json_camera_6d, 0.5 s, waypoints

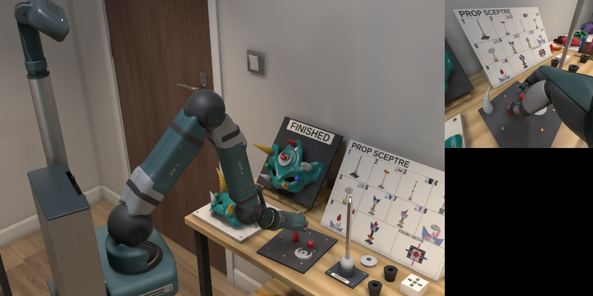R 225 240 1787, 20 31 93, 97 10 -24, 15, tips 15 26 125, 15 68 125, 6 44 74. Base. Camera 1906, -6 -89 -46
{"arm": {"position": [0.225, 0.240, 1.787], "rotation": [0.164, -0.946, 0.279, 0.966, 0.097, -0.239], "gripper": 0.015, "thumb": [0.015, 0.026, 0.125], "index": [0.015, 0.068, 0.125], "middle": [0.006, 0.044, 0.074]}, "base": [0.000, 0.000, 0.000]}

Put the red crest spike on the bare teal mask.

{"arm": {"position": [0.231, 0.265, 1.815], "rotation": [0.157, -0.947, 0.280, 0.969, 0.093, -0.228], "gripper": 0.013, "thumb": [0.015, 0.028, 0.125], "index": [0.015, 0.066, 0.125], "middle": [0.006, 0.043, 0.074]}, "base": [0.000, 0.000, 0.000]}
